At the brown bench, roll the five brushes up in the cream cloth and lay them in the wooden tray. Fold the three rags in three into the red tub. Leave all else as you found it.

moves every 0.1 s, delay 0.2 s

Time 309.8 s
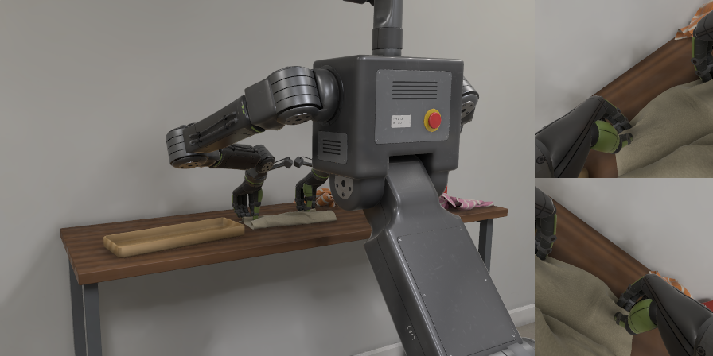C509 R535592651494600497455500590005t515535624i521556626m504555625r488553622l473555610e624552612 L495593630506600504544500410001t515462625i521447626m504447625r487447622l472445609e457531546

Rt499505500i500494499m500496501r500497499 Lt500495499m500505500l500504500
Rt499506500i500494499m500496501 Lt501488496i499508497m500501499
Rt499507499 Lt502478491i498513495m500504497
R502503499t500512496i499492497m500498499 L500503498t504470487i497516493m500505496
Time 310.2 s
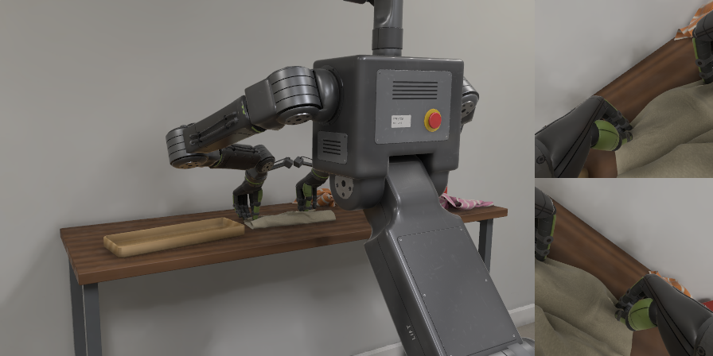C509 R535592651494600497455499590000t515538625i522551626m504549625r488547622l473549610e624552612 L495593630506600504544501410000t515462625i522449626m504451625r487453622l472450609e456530546

Rt502523491i498487495m500495497
Rt503531486i497483493m501493496 Lm501506497
Li492513494m501507497
R501502499500500500500 Lt503474488
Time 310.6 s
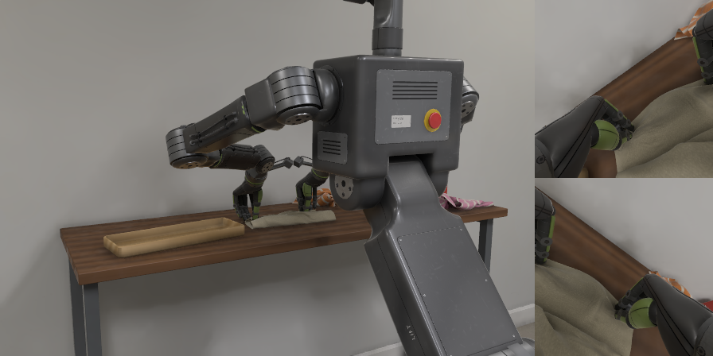C509 R535592651494600497455500590000t515538626i523549625m504547625r488547621l473549610e624552612 L495594629506600503544500410000t515458624i527452625m503449624r487453622l472451609e456531546

hold
hold
R501503499
hold
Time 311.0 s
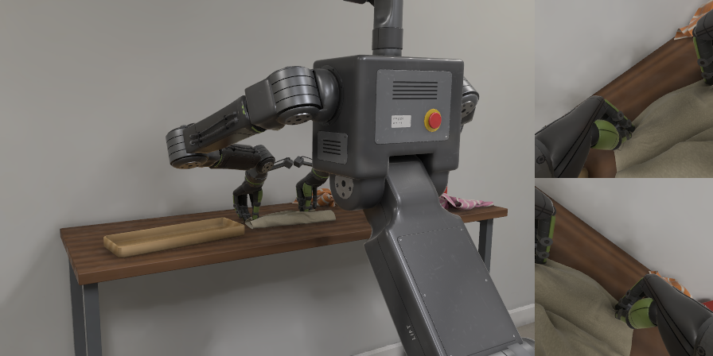C509 R535592651494600497455500589000t515539625i522550625m505548625r488547621l473549610e624552612 L495594630506600503544500410000t515458624i527452625m503449624r487453622l472451609e457531546

L500503499
R501502499
hold
hold
R501503499
L500502499
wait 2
